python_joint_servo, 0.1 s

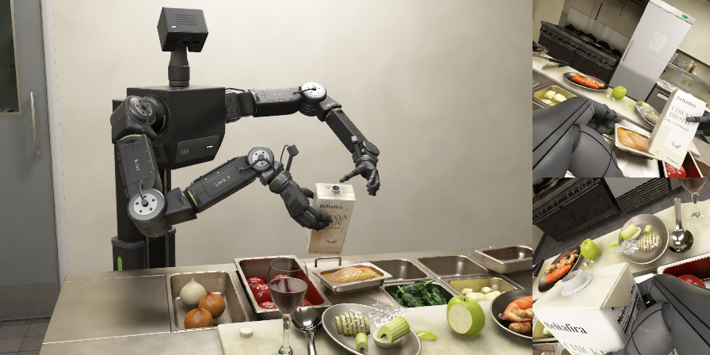R joints 39 29 -40 111 21 -77 136, 602 -88 200, 55 72 -42, 52 -69 -50, 54, tips 11 6 104, 17 72 105, 3 73 106, -11 74 102, -24 66 91. L joints 104 54 -139 83 -153 -44 -47, 556 204 209, -24 -90 -37, -97 26 0, 81, tips 12 11 103, 17 -89 104, 3 -90 105, -11 -90 102, -24 -88 86. Torso joints 841. Camera 1177 -1268 572, -52 82 -22, 84 54 2
right.servo_j([0.672, 0.511, -0.695, 1.936, 0.369, -1.336, 2.382])
right.gripper.move(0.054)
right.move_thumb(0.011, 0.006, 0.104)
right.move_index(0.017, 0.072, 0.105)
right.move_middle(0.003, 0.073, 0.106)
right.move_ring(-0.011, 0.074, 0.102)
right.move_little(-0.024, 0.066, 0.091)
left.servo_j([1.821, 0.943, -2.425, 1.447, -2.667, -0.772, -0.818])
left.gripper.move(0.081)
left.move_thumb(0.012, 0.011, 0.103)
left.move_index(0.017, -0.089, 0.104)
left.move_middle(0.003, -0.090, 0.105)
left.move_ring(-0.011, -0.090, 0.102)
left.move_little(-0.024, -0.088, 0.086)
torso.move(0.841)

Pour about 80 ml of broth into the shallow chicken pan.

right.servo_j([0.620, 0.644, -0.661, 2.034, 0.291, -1.383, 2.417])
right.gripper.move(0.039)
right.move_thumb(0.014, 0.037, 0.099)
right.move_index(0.017, 0.056, 0.105)
right.move_middle(0.003, 0.057, 0.103)
right.move_ring(-0.010, 0.071, 0.102)
right.move_little(-0.023, 0.064, 0.092)
left.servo_j([1.821, 0.944, -2.425, 1.448, -2.667, -0.772, -0.819])
left.move_thumb(0.013, 0.011, 0.103)
left.move_middle(0.003, -0.089, 0.106)
left.move_little(-0.024, -0.087, 0.086)
